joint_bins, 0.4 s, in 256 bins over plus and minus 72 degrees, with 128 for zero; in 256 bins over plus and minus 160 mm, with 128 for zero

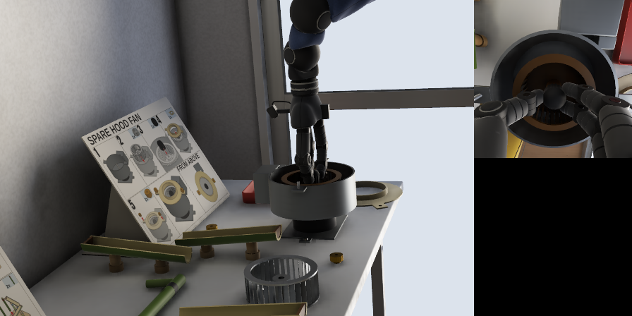R joints 132 38 -135 111 -64 25 -124, 727 -276 926, 0 0 -100, 17 -99 0, 23, tips 0 -24 176, 15 23 177, -15 21 177. Torso joints 540. Base. Camera 38 1237 1412, 48 -84 -26, -87 -48 -9

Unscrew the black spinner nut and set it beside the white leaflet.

122 132 138 127 119 125 156 49 128 114 132 128 140 131 128 138 131 127 128 128 128
